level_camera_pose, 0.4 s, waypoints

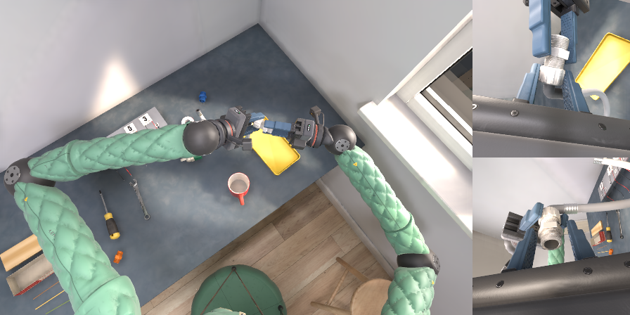R 87 776 331, -98 -1 19, 1 100 9, 44. L 57 774 347, 70 56 45, -30 80 -53, 32. Base. Camera 1125, 0 96 30, 100 0 0
R522694333402499519501600509044 L514694337570556545470580447032 B500500500

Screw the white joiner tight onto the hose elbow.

R522694333410497543502599510044 L514693337567563540467573441000
